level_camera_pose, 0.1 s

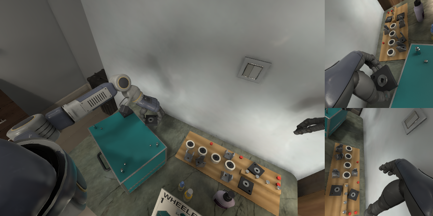R 473 394 209, 0 100 0, -48 0 88, 96, tips 15 -12 123, 21 106 124, 4 106 125, -13 107 122, -28 104 102. L -50 545 429, 0 100 2, -100 0 1, 53, tips 15 -9 124, 24 -78 125, 6 -78 125, -10 -42 56, -22 -42 51. Base. Camera 780, 0 74 68, 100 0 0
R618599302500600500452500588096t500500500i500500500m500500500r500500500l500500500 L488636357500600502400500501053t500500500i500500500m500500500r500500500l500500500 B500500500

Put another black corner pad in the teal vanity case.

L472635357500600501402500520038t501476496i499512498m499513497
